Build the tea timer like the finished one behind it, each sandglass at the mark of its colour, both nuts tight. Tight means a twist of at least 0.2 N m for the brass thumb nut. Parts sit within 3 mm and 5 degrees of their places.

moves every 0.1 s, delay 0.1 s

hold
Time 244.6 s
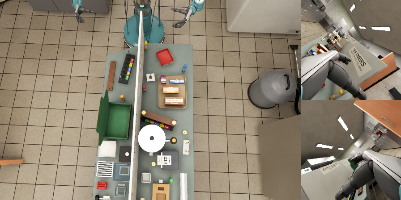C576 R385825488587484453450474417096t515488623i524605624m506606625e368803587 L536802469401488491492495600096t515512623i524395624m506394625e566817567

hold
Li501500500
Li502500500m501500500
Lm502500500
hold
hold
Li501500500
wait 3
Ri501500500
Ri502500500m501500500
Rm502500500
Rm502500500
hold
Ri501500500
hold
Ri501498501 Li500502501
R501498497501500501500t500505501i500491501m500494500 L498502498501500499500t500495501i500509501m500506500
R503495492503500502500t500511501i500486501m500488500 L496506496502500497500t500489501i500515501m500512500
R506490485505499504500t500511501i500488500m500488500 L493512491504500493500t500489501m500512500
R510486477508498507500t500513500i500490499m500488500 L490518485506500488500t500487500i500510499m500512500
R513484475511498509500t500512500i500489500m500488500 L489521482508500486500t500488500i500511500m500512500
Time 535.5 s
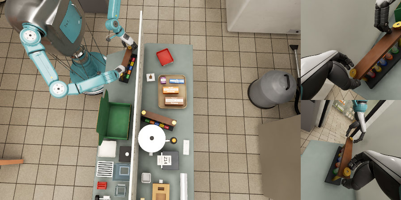C576 R446841381500600500558500581045t516518624i524580625m506577625e372771332 L460841434500600500408500538048t516484624i524420625m506421625e439770514

Li500503500
hold
Ri500499500 Li500501500
hold
L500499500
R500497500 L500497500
R500494500 L500493500
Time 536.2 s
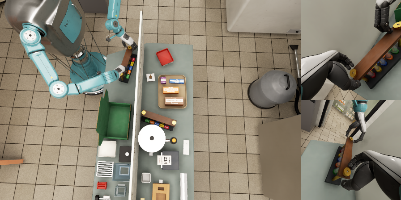C576 R446840381500600500558500581046t515517624i524577625m506577625e372771332 L460840434500600500408500538046t515484624i524423626m506423625e439770514

R499489499 L499488502500501500500e503489503
R497485498500502500500 L498484504500503500500
R493482496500505500500e491486491 L495481509500507501500
R487481493500508500500 L491481514500511501500
R482480489500512500500 L488481519500514500500
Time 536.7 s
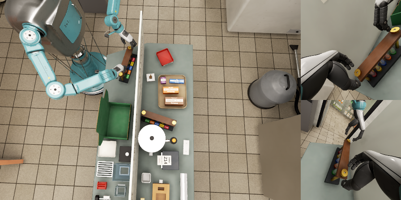C576 R444833380500600500562500578046t515517624i524577625m506577625e370768330 L458833437500600500410500544046t515484624i524423626m506423625e440765517

R477481486500515500500 L485482523500517500500
R474482484500517500500 L484482525500518500500
R473482484500518500500 L484483526501519500500
R475483485500517500500 L485484524501518500500
R478485486500514500500 L488486520500515500500
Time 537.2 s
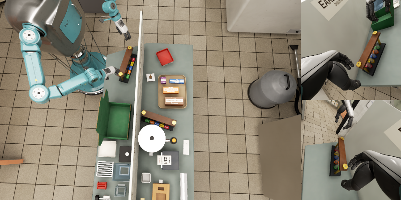C576 R432824372501600500582500558046t515517624i524577625m506577625e354760323 L451823449501600500428500570046t515484624i524423626m506423625e438757535

R483489489501511501500 L491489516500512501500e492486522
R489493493501508501500 L494493511500508501500e495487512
R494496496 L497496506500504501500e497492507
hold
R500500500500500500500
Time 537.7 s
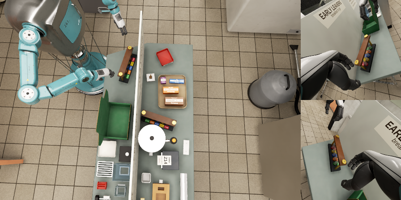C576 R425819368500600500589500545046t515517624i524577625m506577625e343756321 L447819455500600500440500580046t515484624i524423626m506423625e435750545

hold
L500500500
hold
hold
hold
